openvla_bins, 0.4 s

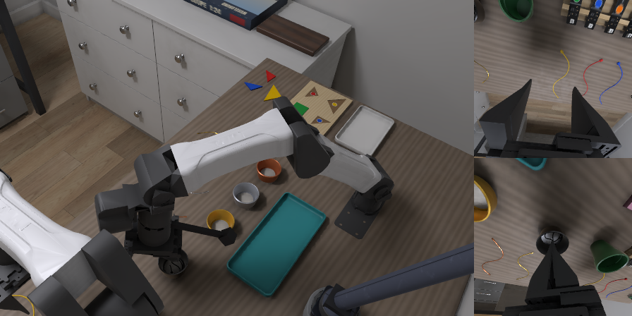R -120 197 833, -17 67 72, 7 74 -67, 0. L -311 215 690, -6 65 76, -59 58 -55, 75. Camera 808, 6 -65 -76

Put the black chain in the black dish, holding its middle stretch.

127 135 137 129 132 125 0 128 128 128 128 128 128 255
